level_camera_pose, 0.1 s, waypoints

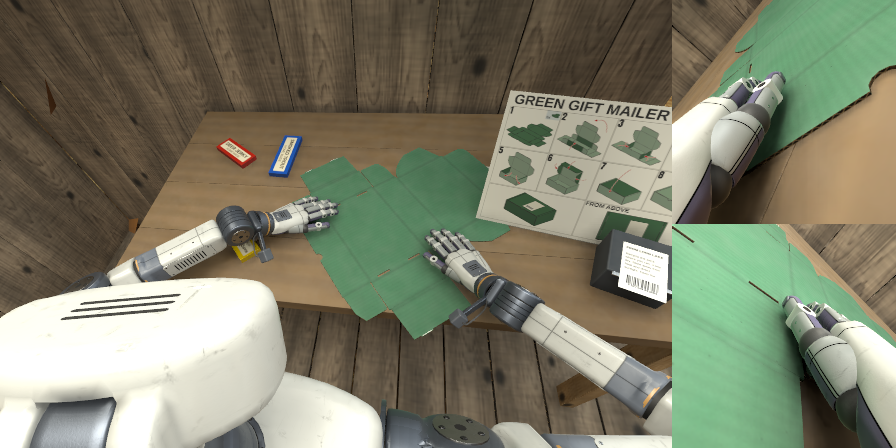R 192 778 414, -12 94 32, -34 -35 87, 29, tips 55 104 74, 27 143 97, 4 153 102, -18 145 97, -40 123 85. L -151 774 553, 25 95 17, -82 31 -49, 29, tips 55 -104 74, 27 -142 97, 4 -153 103, -17 -144 99, -40 -123 85. Base. Camera 1533, -8 80 60, 100 10 0
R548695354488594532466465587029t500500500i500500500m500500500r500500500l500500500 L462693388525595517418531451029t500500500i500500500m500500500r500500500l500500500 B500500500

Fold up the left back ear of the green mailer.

R548699353490596526465472589014t500500501i500498503m504475520r500498502 L462697388521597512417524450014i500501502m502518516r499500497
